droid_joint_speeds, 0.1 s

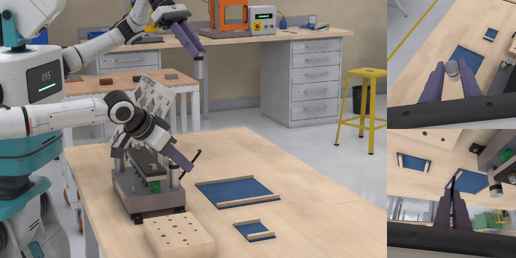R joints 90 56 -88 93 -75 48 -13, 604 -174 167, 43 57 -70, -73 68 10, 5. L joints 115 49 -74 99 90 -85 -148, 554 195 399, 63 -24 -74, -35 -94 0, 29. Torso joints 374. Base. Camera 954 -1492 636, -23 94 -27, 97 23 -3

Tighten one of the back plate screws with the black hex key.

[-0.07, -0.04, 0.12, 0.13, 0.02, -0.04, -0.62, 1.00, 0.00, 0.00, 0.00, 0.00, 0.00, 0.00, 0.00, 1.00, 0.000, 0.000, 0.000, 0.00]
